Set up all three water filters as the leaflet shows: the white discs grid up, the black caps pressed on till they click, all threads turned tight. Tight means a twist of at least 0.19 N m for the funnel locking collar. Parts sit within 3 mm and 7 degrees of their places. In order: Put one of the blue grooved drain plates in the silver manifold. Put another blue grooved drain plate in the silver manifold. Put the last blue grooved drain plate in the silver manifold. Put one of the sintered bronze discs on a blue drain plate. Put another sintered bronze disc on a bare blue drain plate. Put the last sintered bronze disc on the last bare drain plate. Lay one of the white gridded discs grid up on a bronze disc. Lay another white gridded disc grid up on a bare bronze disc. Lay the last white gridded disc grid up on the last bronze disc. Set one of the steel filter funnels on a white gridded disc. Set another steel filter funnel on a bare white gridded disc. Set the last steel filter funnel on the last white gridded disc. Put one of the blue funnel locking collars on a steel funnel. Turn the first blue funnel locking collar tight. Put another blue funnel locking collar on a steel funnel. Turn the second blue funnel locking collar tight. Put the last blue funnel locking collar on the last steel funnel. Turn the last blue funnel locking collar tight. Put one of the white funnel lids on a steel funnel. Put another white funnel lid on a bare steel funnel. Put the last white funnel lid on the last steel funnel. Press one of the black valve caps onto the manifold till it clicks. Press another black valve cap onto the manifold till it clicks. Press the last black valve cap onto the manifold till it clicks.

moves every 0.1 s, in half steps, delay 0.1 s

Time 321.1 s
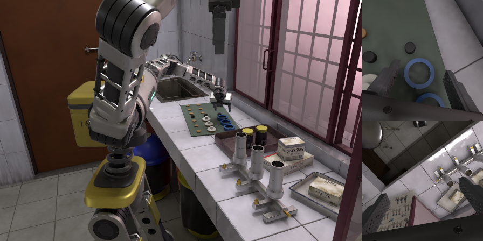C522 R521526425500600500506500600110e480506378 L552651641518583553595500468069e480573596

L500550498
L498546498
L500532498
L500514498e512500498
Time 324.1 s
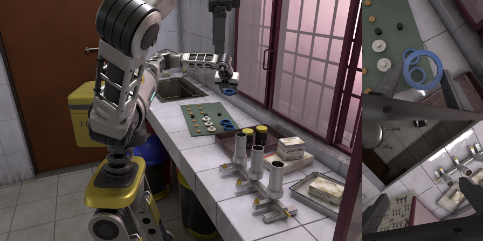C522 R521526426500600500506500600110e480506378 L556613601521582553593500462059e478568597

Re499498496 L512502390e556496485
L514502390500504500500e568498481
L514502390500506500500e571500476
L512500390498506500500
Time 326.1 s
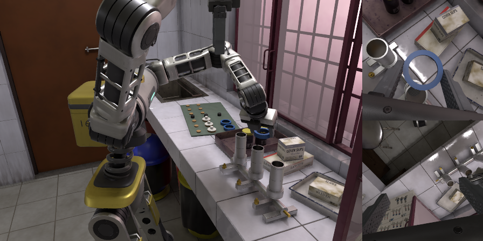C522 R521526426500600500506500600110e480506378 L569613480530583547584501446059e535551522

L510502390500506498500
L511508396500506500500
L511516406500506500500
L510524433
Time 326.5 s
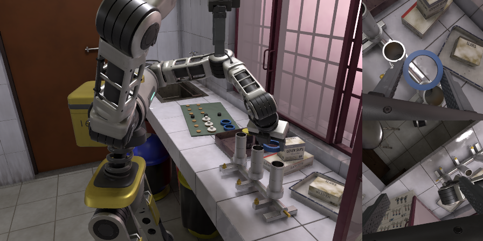C522 R521526425500600500506500600110e480506378 L571614460532582547582501443059e532556500

L507528460
L503518485498502498500
L501506496
hold
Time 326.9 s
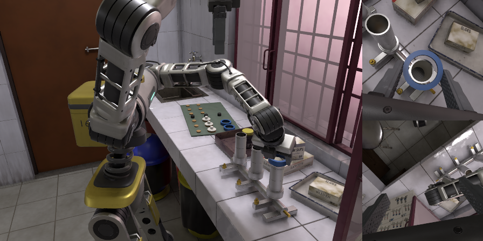C522 R521526426500600500506500600110e480506378 L572618453533583546581500441059e531559495

hold
hold
L500504500504500497500
L500508500509500494500
L500510498511500494500
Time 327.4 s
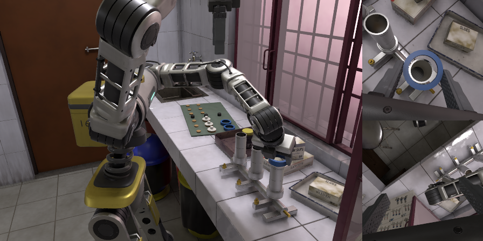C522 R521526426500600500506500600110e480506378 L572619453534581547581500441059e530560493

L500508498509500494500
L500508500509500492500
L500510500507500495500
L500512500504500497500
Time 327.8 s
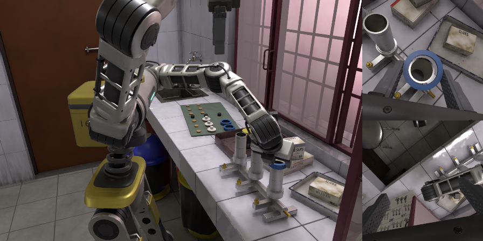C522 R521526426500600500506500600110e480506378 L572621453538576553581500441059e529562490

L500512500
L500510502
L500506502
L500504502
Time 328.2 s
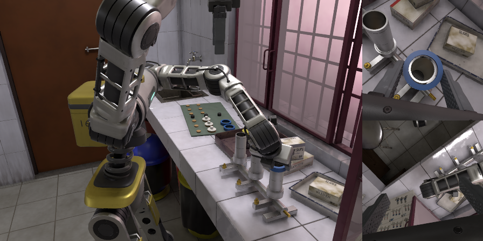C522 R521526426500600500506500600110e480506378 L572623453539575553581500441059e529563489

L502504502
L502504502498500502500
L500506502494500503500
L500508500493500505500
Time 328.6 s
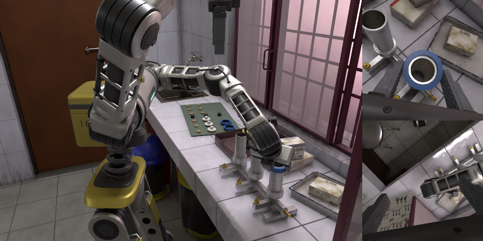C522 R521526426500600500506500600110e480506378 L572624453538576553581500441059e529563490

L500508500493500505500
L500504498494500503500
hold
hold
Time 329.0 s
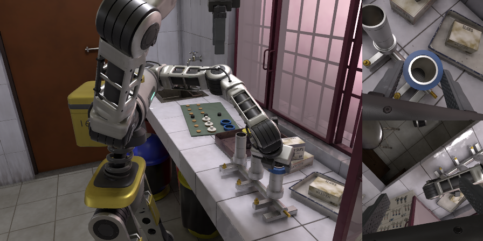C522 R521526426500600500506500600110e480506378 L572625453536580549581500441059e530563492

hold
L500504500496500503500
L500514500495500505500
L500538500495500505500
L500560498496500503500
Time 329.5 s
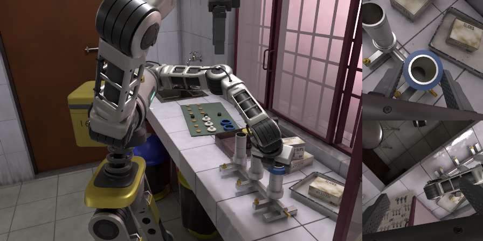C522 R521526426500600500506500600110e480506378 L572627453534582547581500442059e530565493

L498570498
L500568498
L500554500
L500534500
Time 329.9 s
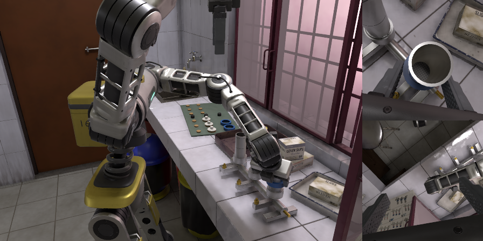C522 R521526426500600500506500600110e480506378 L572642453533582546581500442059e529574491

L500516500
hold
L500502500
hold
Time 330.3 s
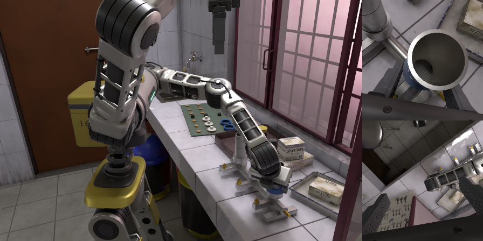C522 R521526426500600500506500600110e480506378 L572645453533582546581500442059e529575490

L500502500498504500504
L500502500498530500500
L500502500500558500500
L502502500500582500500
L502502500500596500500
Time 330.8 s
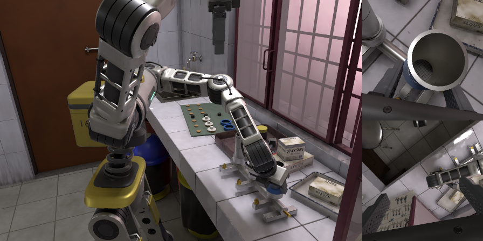C522 R521526426500600500506500600110e480506378 L572645453545582535561500421059e533569500

L502502500500600500500
L502502500500598502500e515460589
L500502500500590502500
L500502500500570500510
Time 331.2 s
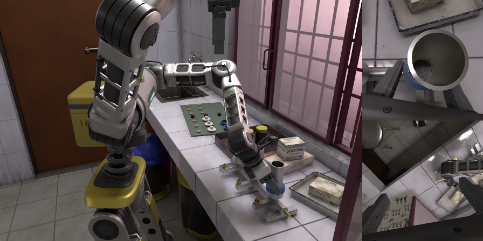C522 R521526426500600500506500600110e480506378 L572645453557582496494500400059e537562518

L502502500500514500500e500494512
L502500500500456500500
L502498498500420502500
L500500500500404502500
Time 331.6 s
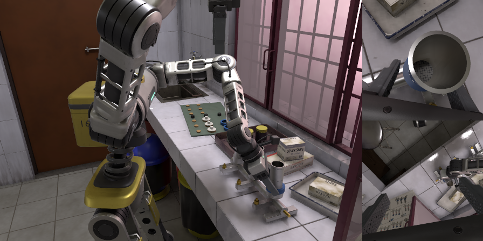C522 R521526426500600500506500600110e480506378 L572645453557582497495500400069e536564514

L500500502500398500500e482534406
L498500500502400500500
L498498498502410500500
L498500500500432500489
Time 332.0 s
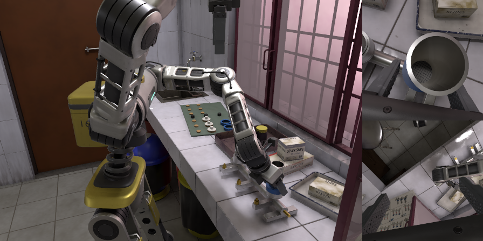C522 R521526425500600500506500600110e480506378 L572645453541583539569501427069e531572495

L500500502500488498500
L502500502500544498483
L504500501500580500500
L502500500500594500500
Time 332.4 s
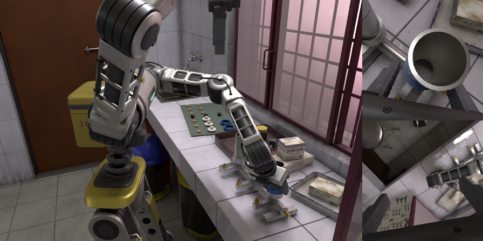C522 R521526426500600500506500600110e480506378 L572645453545582535561500421069e533569500

L500500500500600500500
L500500500500600500500
L500500500500590500500e509472580
L500500500500568500503
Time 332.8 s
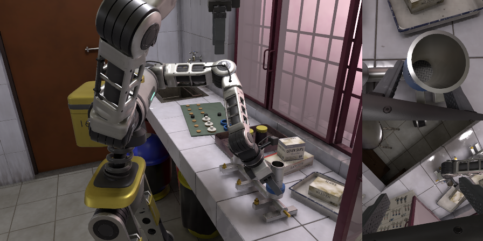C522 R521526426500600500506500600110e480506378 L572645453557582496493500400058e537562518

L500500500500512500500
L500500500500456500506e498512458
L502500498500420502500
L502500500500404500500
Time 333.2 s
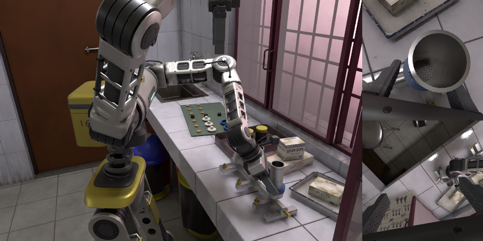C522 R521526426500600500506500600110e480506378 L572645453557582497495500400067e536563514

L498500500500398500500
L498500500500400500500
L498500500500412500500
L498500500502432500491
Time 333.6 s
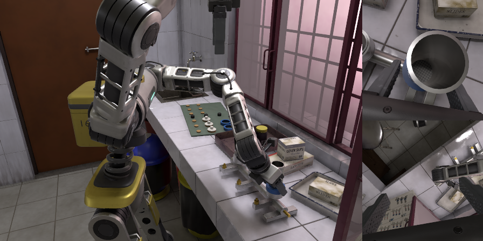C522 R521526426500600500506500600110e480506378 L572645453544583535563500423067e532573496

L500500500502486500500
L500500502500544500493e518472533
L503500504498582500500
L504500501500596500500
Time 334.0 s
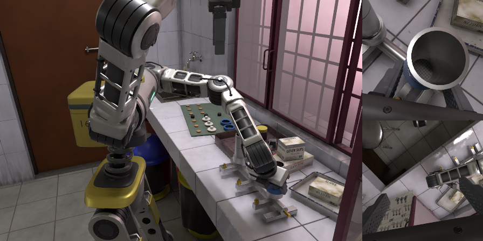C522 R521527425500600500506500600110e480506378 L572645453544583535561500421058e533569500

L504500501500600500500
L504500501500600500500
L504500501500590500500
L504500499500570500510e504478562
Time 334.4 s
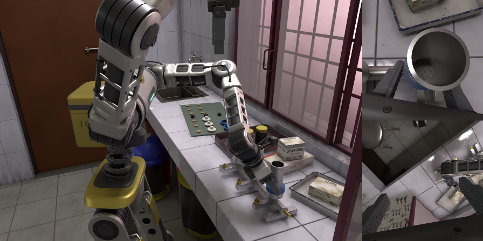C522 R521526426500600500506500600110e480506378 L572645453556583497494500400058e537562518

L504500499500516500503
L502500500500458500500
L500500498500420500506e494524426
L500500500500406500500
